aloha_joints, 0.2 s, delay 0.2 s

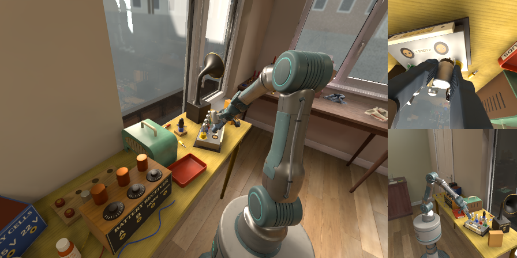R joints 67 13 119 35 32 -69, 301 -448 1089, 41 -18 -89, 43 90 2, 29. Torso joints 224. Base. Camera 227 395 1645, 19 -81 -56, -95 -29 9
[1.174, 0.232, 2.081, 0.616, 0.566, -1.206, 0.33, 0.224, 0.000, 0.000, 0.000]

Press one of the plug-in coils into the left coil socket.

[1.199, 0.303, 2.050, 0.657, 0.535, -1.276, 0.00, 0.224, 0.000, 0.000, 0.000]
